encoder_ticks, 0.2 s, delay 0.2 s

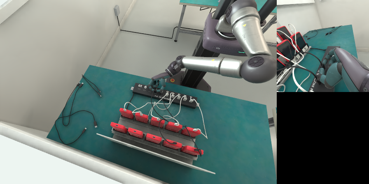R joints -6 88 -48 121 5 -67 124, 430 -315 49, 79 0 -61, 3 -100 3, 5, tips 18 32 107, 18 59 109, 6 45 63, -10 43 55, -22 42 50. Torso joints 742. Base. Camera 789 -274 754, -42 -18 -89, -29 96 -6
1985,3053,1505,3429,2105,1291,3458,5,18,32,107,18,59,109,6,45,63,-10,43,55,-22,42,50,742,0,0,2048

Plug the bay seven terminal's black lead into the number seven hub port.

1973,3095,1506,3423,2158,1251,3421,0,20,51,96,22,40,96,6,45,63,-10,43,56,-22,43,50,742,0,0,2048
